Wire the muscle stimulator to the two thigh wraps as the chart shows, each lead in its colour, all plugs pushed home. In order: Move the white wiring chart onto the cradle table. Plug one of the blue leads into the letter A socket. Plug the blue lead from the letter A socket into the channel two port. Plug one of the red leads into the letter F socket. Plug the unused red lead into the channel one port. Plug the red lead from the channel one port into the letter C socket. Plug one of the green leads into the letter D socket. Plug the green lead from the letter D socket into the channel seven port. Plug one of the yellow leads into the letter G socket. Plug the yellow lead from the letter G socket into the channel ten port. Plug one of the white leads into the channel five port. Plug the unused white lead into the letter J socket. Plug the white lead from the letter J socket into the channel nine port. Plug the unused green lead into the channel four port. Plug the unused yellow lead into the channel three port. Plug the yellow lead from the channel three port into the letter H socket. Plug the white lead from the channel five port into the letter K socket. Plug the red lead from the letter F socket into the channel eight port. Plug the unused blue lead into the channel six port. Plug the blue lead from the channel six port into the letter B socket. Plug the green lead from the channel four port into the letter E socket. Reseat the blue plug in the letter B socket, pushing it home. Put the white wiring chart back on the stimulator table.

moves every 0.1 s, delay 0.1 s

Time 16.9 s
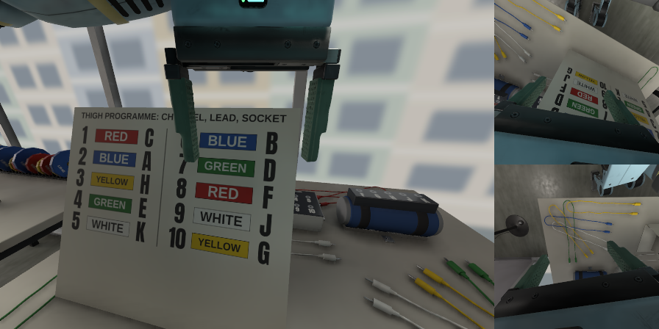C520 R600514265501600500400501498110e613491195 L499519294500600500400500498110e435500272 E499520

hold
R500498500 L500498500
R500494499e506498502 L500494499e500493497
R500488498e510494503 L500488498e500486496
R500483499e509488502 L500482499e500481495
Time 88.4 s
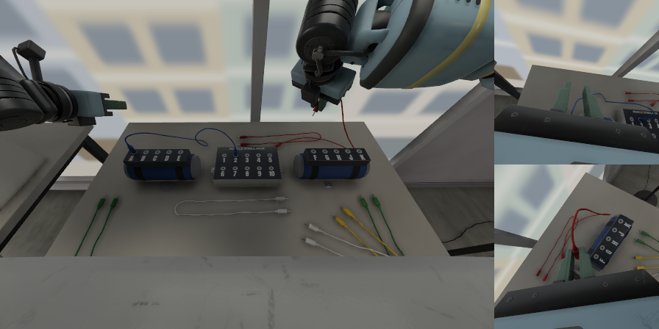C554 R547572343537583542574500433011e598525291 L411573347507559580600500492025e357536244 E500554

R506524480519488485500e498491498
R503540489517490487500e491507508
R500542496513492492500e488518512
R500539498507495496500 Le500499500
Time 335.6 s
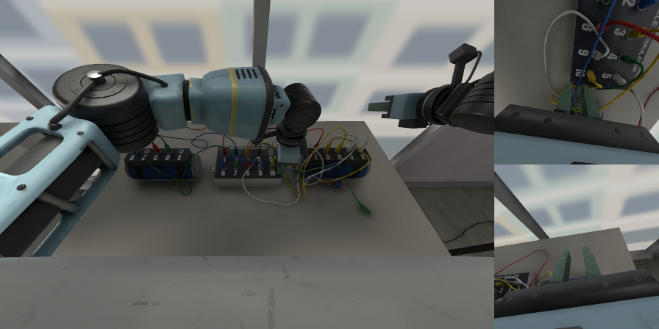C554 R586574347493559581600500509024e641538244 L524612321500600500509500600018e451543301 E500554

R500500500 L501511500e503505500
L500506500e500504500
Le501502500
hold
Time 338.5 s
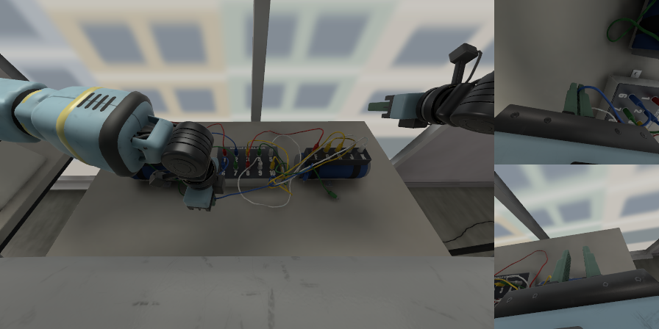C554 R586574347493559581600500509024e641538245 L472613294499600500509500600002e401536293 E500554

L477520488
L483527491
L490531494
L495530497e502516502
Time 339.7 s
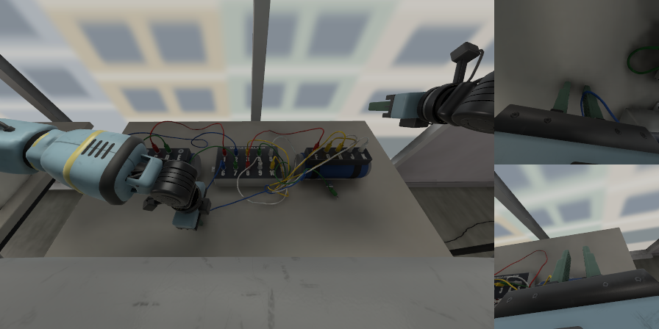C554 R586574346493559581600500509024e641538244 L463632289499600501509499600024e392547289 E500554

L499485497
L500467500
L500454500e494471494
L500453500e494469493
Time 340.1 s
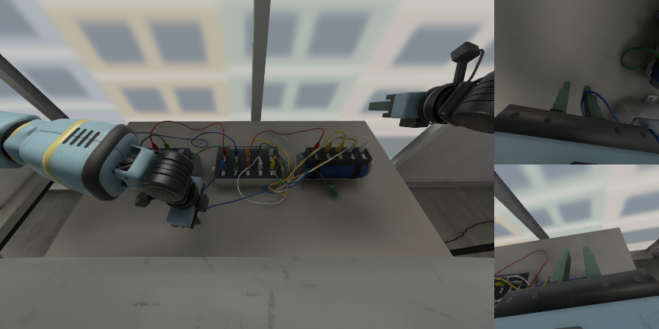C554 R586574346493559581600500509024e641538244 L463622288499600500509500600025e391543289 E500554

Re500501500 L500461500e496475494
L500473500
L500483500
L500491500
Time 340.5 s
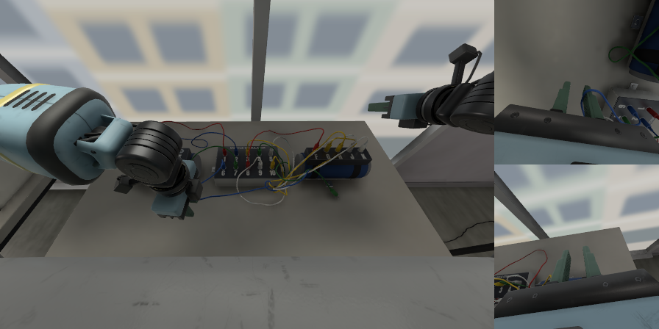C554 R586574346493559581600500509024e641538244 L463607289499600500509500600025e389533286 E500554

hold
hold
hold
hold
L503492502500499500493
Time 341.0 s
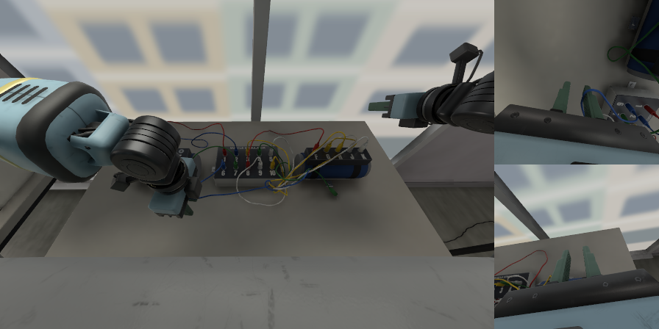C554 R586574346493559581600500509024e641538244 L463605289499600500509500600025e389532286 E500554

L509484504500497500500
L521477508500494500500
L533475513500492500500
L544481518500489500500e542485518
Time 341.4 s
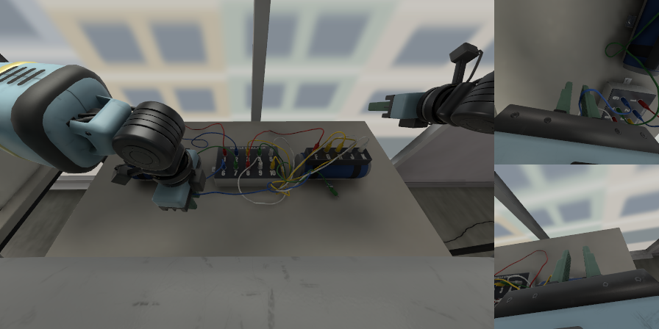C554 R586574347493559581600500509024e641538245 L468599291499600500504500600018e393528288 E500554

L551491520500487499500e549490519
L553501520500487499500e552498518
L550509520500488499500
L539520516501490499500
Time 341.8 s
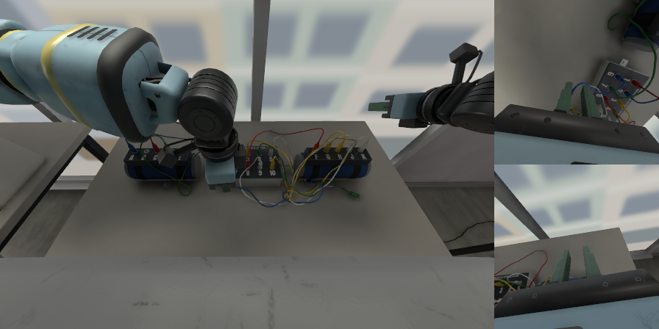C554 R586574346493559581600500509024e641538245 L489594299499600500486500599018e414524296 E500554

L526529510501492499500
L513526505500495499500
L505517503500497499500
L501508501
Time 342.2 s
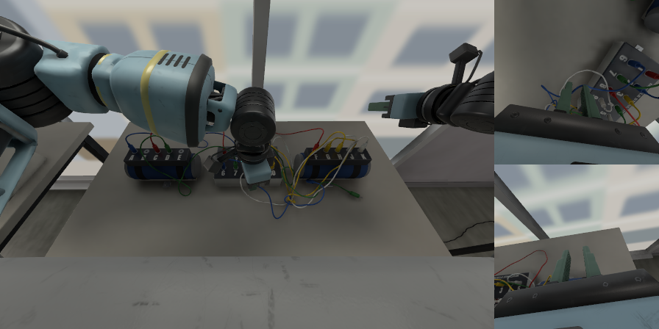C554 R586574347493559581600500509024e641538244 L501604304500600500474500597018e426531300 E500554

hold
hold
L500500500
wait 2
L505498497500498500504
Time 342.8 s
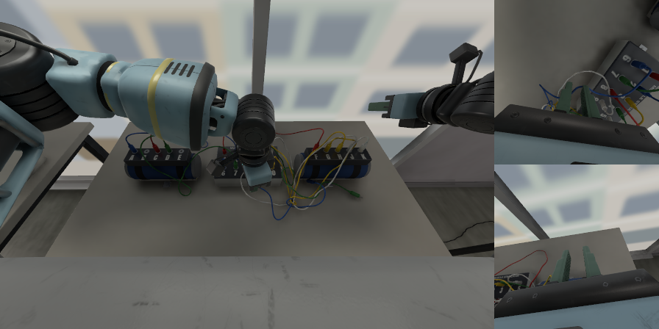C554 R586574347493559581600500509024e641538244 L501606304500600500473500596018e427532300 E500554

L511495494500496501500
L519493491500492501500e520492500
L525493487500487500500e525491500
L528495485500484500500
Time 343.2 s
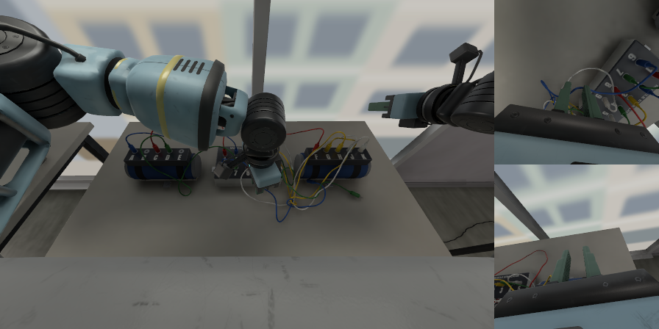C554 R586574346493559581600500509024e641538244 L506604302500600500466500594022e432530300 E500554

L528498485500483500500
L528503486500483500500
L527509485500484500500
L522516488500485499500
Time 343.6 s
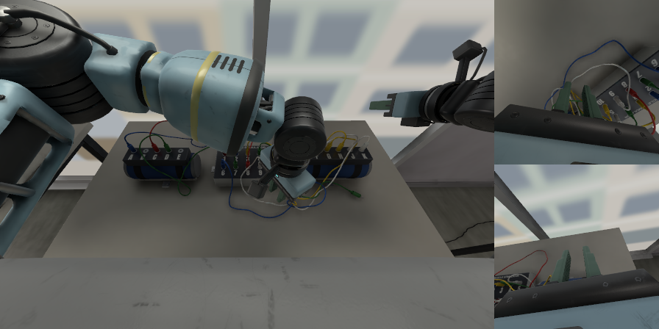C554 R586573346493559581600500509024e641538244 L517602296499600500447499585022e445529299 E500554

L517524491500487499500
L511529494500491500500e516514499
L506531497500496500500e513514499
L503531499e508516500
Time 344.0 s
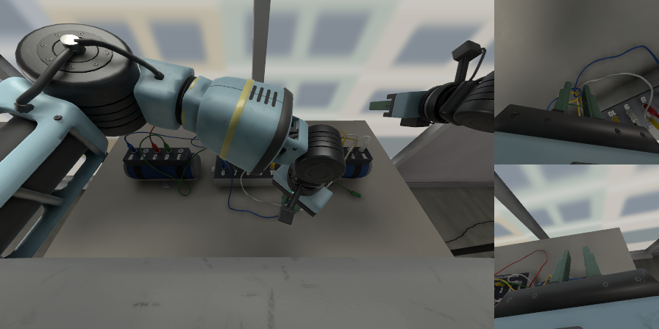C554 R586574346493559581600500509024e641538244 L526613291499600500429499570022e454534299 E500554

L500530499e504517501
L500524500
L500519501
L500513500
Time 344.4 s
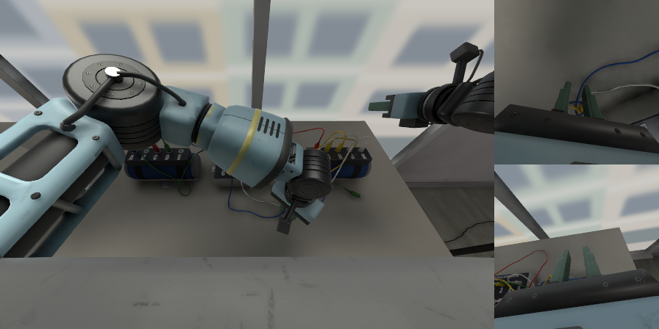C554 R586574346493559581600500509024e641538244 L527626291499600500429499570022e457541299 E500554

L500507500
L500503500
hold
hold
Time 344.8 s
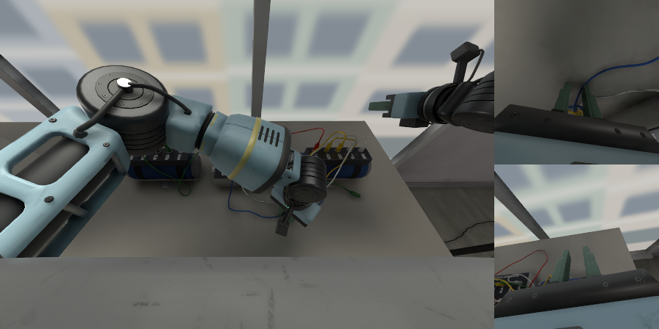C554 R586574346493559581600500509024e641538244 L527630291500600500429499570022e457544299 E500554

L500500500500500500478
hold
hold
hold
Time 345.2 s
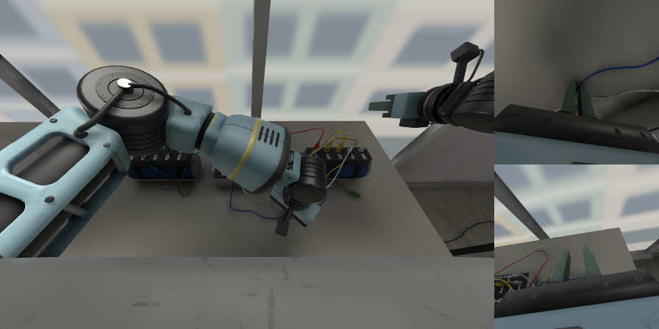C554 R586574346493559581600500509024e641538244 L527630291500600500429499570003e457544299 E500554

hold
hold
hold
hold
L495497499
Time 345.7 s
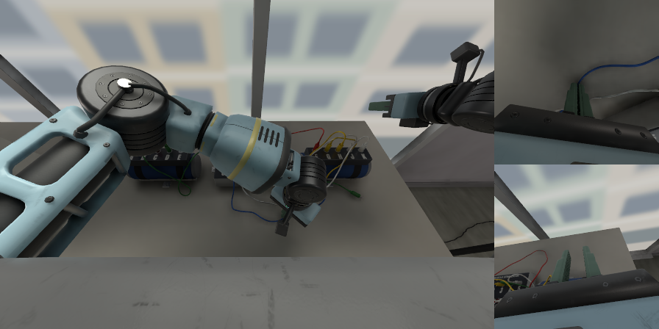C554 R586574346493559581600500509024e641538244 L527630291500600500429499570002e457544299 E500554

L489494499500501500500
L481490499500502500500
L473488498500504500500e475486504
L467491498500505500500e472484503
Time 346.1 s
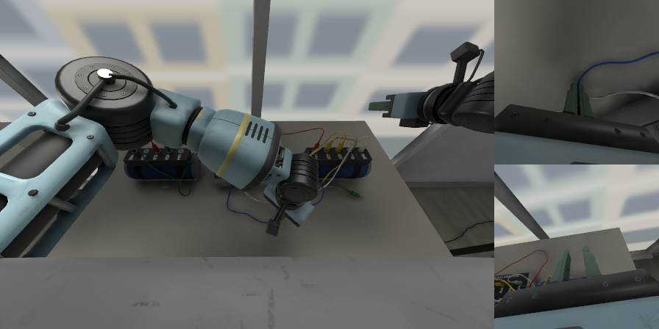C554 R586574346493559581600500509024e641538244 L522627290500600500430499571002e453541300 E500554

L465495497499505500500e468490503
L464497497499505500500e466494502
L463499497500505501500e469493500
L462500497500506501500
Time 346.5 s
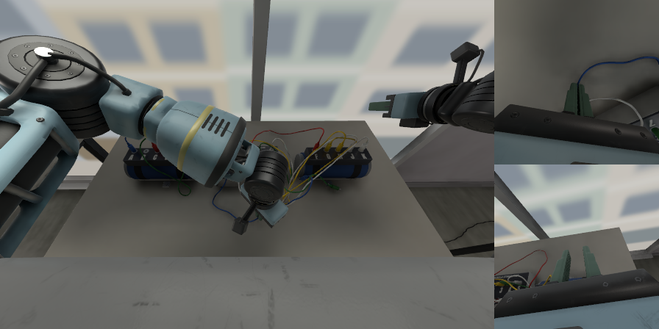C554 R586574346493559581600500509024e641539244 L506624289501600500436500577002e439537301 E500554

L462502496499507501500
L461502496499507501500
L462502497500506501500
L461502497500506502500e468493493
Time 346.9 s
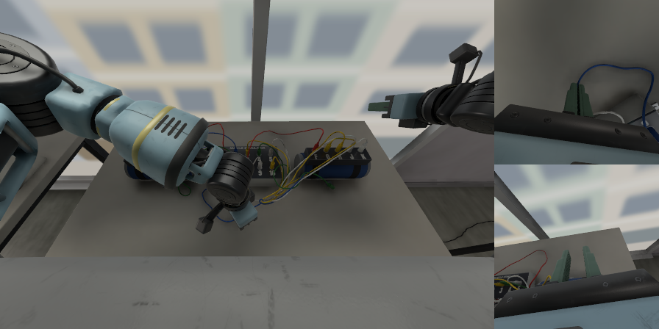C554 R586574347493559581600500509024e641538244 L492624288501600500443500582002e424535300 E500554

L460502497499507502500e467493491
L460503498499508502500e467495489
Re500500500 L461503500500508501500
L462502501500507501500
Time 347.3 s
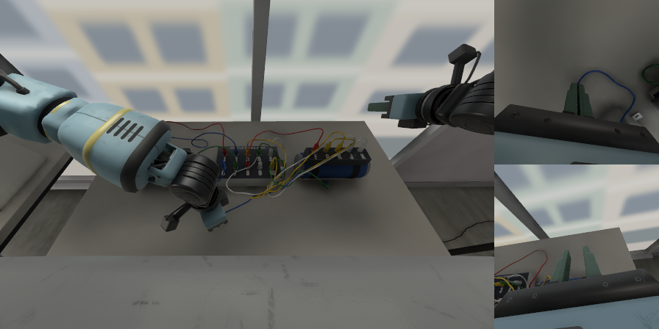C554 R586575347493558581600500509024e641539245 L474626288500600501454500589002e409533296 E500554

L462503501499507501500
L464500503500507501500e462505480
L464503503500507501500e461510478
L464503504500507500500e459515473
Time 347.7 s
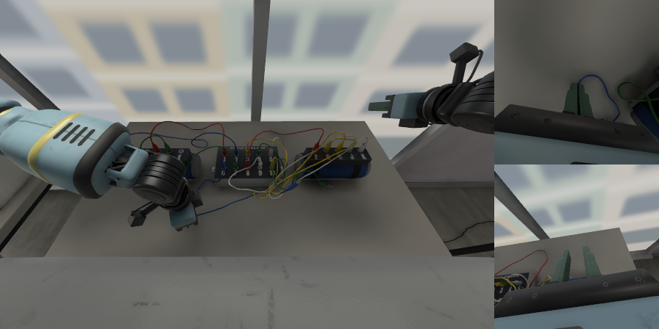C554 R586574346493559581600500509024e641539244 L457626288500600500464500593002e392533288 E500554

L464502504501507500500e461514470
L463503504501507501500e463514468
L463504504500507501500e467514467
L464503504500506501500e469515465
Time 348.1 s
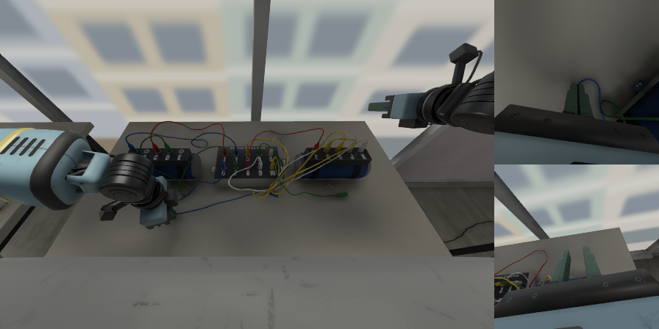C554 R586574346493559581600500509024e641539244 L444627289500600500473500596002e375539275 E500554

L464502504500506501500
L463503504500506500500
L464503505500505500500
L465503504500504501500e484508469
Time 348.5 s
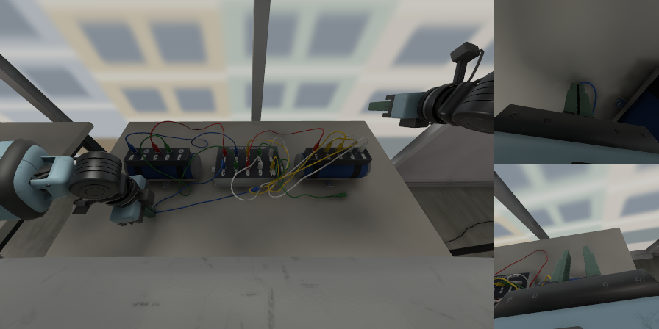C554 R586574346493559581600500509024e641539244 L426628291500600500483500599002e363544260 E500554

L466502504500504501500e486509470
L471502503501504500500e490505475
L478502503
L486501502500502500500
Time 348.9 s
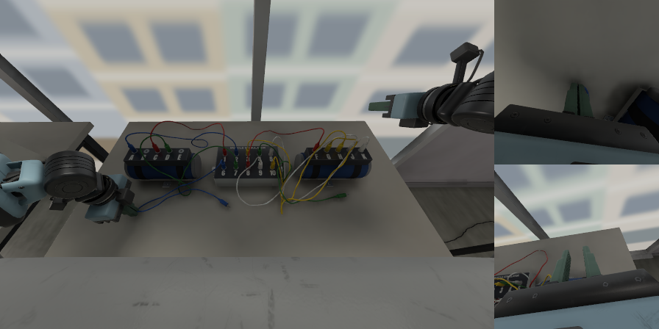C554 R586574346493559581600500509024e641539244 L412629292500600500489500599002e357546247 E500554

L491500501
L496500501
hold
hold
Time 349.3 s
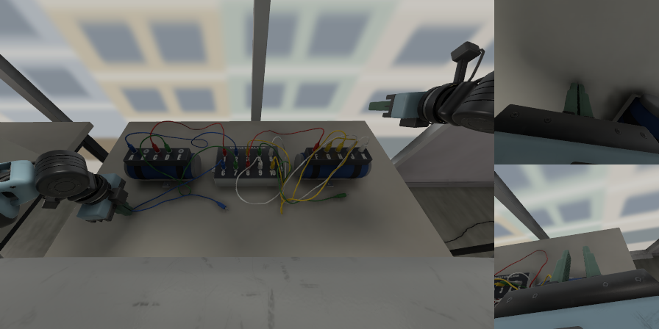C554 R586574346493559581600500509024e641539244 L409629293500600500490500600002e356547243 E500554

hold
hold
hold
L500500500500500500523
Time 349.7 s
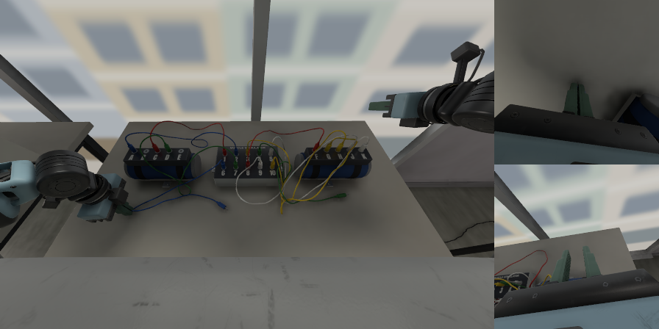C554 R586574346493559581600500509024e641539244 L409629293500600500490500600002e356547244 E500554

hold
hold
hold
hold
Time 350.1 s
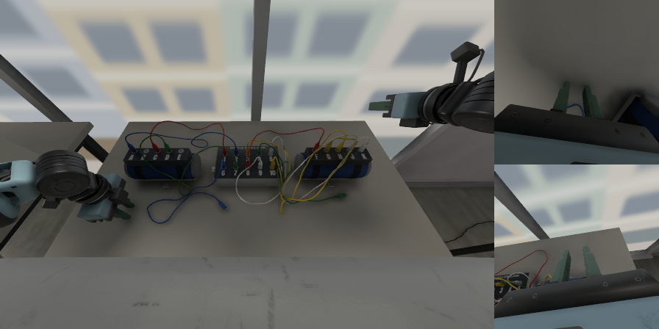C554 R586574346493559581600500509024e641539244 L409629293500600500490500600025e356547244 E500554

hold
L501498500
L503493500
L507486500
L511479500
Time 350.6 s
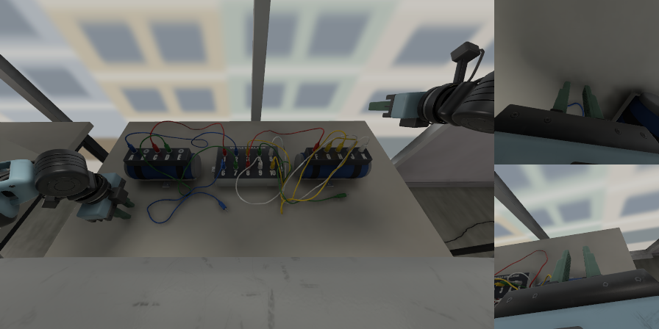C554 R586574346493559581600500509024e641539244 L409628293500600500490500600025e356546244 E500554

L513474500
L514472500
L512476500
L509482500
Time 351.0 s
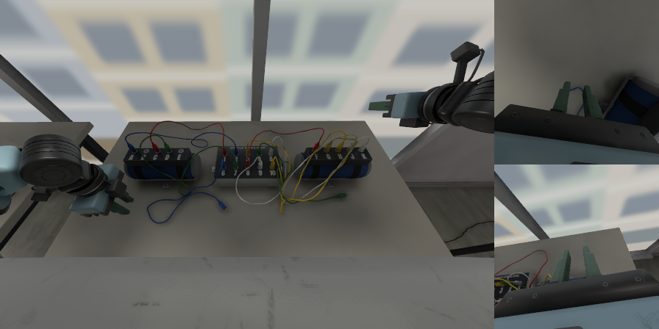C554 R586574346493559581600500509024e641539244 L415617293500600500490500599025e357544245 E500554

L506489500
hold
hold
hold
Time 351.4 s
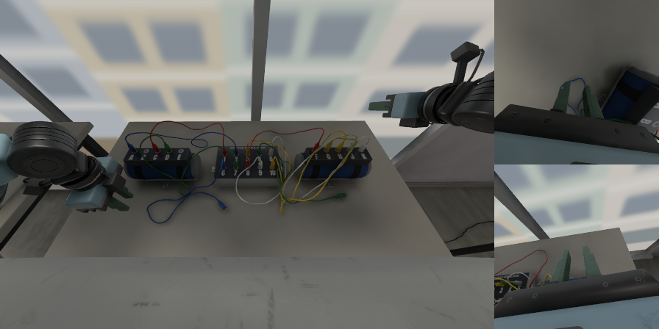C554 R586574346493559581600500509024e641539244 L418611293500600500490500600025e357542247 E500554

L503492501500501500504
L507482502500503499500
L516471503500506498500e505487510
L526464504500509497500e510481517
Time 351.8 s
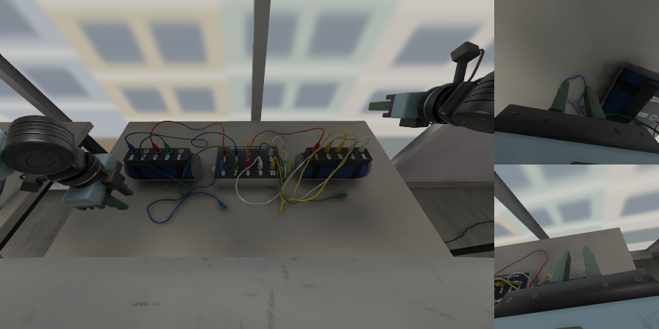C554 R586574346493559581600500509024e641539244 L419608293501600500492500600029e358541247 E500554

L539468506500512496500e517479529
L549479508499514496500
L555488510499515495500
L556496510499515494500
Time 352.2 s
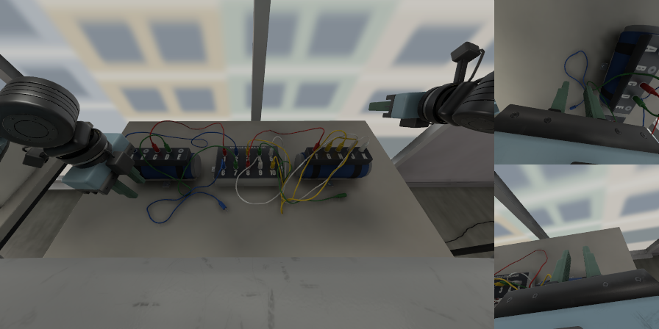C554 R586573346493559581600500509024e641539244 L435594296506600499509500600029e365532259 E500554

L556504509499515495500e535493542
L554510509499515495500e538499540
L548522508498514495500e535508535
L540534506498513495500e529518528
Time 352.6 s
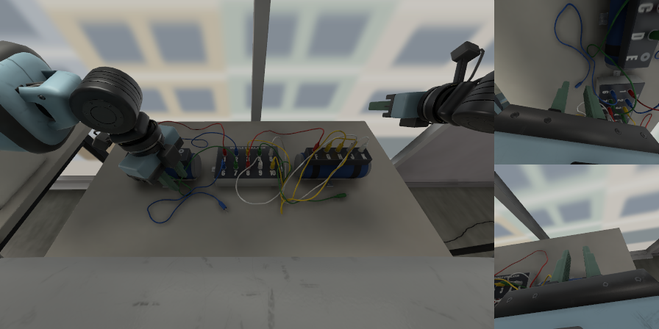C554 R586574347493559581600500509024e641539244 L459596301512599496532500595029e380530279 E500554

L526540504499511496500e519522519
L512540502499508497500e511524511
L504531501499505498500e504518505
L502519500
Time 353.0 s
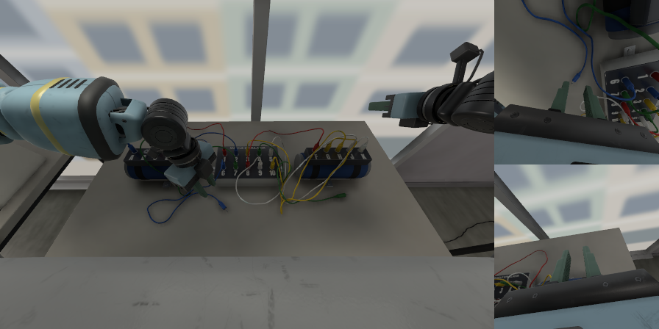C554 R586574346493559581600500509024e641539244 L472611302517598490547501588029e390539288 E500554

L501508500501501499500
hold
hold
hold
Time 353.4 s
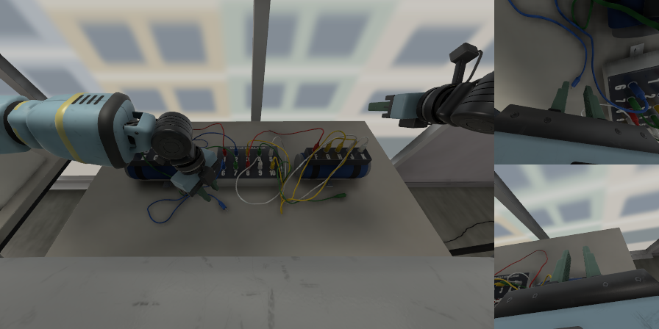C554 R586574347493559581600500509024e641539245 L472617302518598490550500587029e391542289 E500554

hold
L503506499498500497500
L507513497495500492500
L510521495491499485500
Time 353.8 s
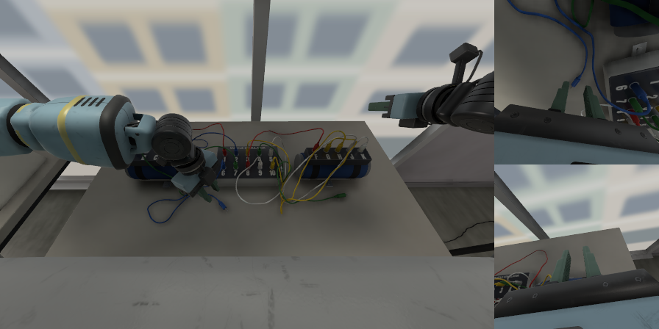C554 R586574347493559581600500509024e641539245 L473618302521597488550500587029e391543289 E500554

L512525494489499481500
L510524495492500485500
L508521496496500492500
L505514498
